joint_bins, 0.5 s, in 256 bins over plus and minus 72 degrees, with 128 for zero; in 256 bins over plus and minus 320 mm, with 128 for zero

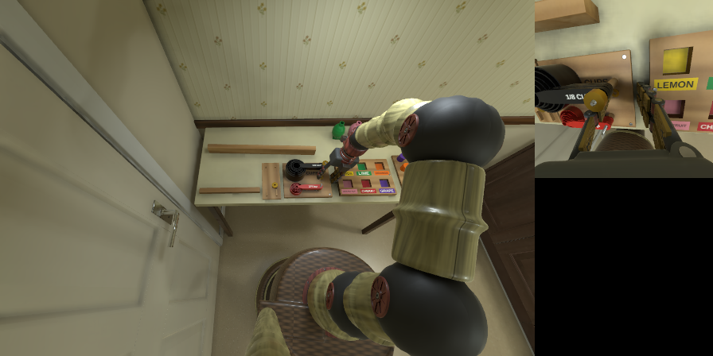R joints 9 1 58 87 18 37 154, 504 -19 29, -2 19 -98, 5 -98 -19, 53. Torso joints 253. Camera 40 198 865, 46 4 -89, 10 -100 0

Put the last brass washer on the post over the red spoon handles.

129 129 128 127 129 130 126 89 128
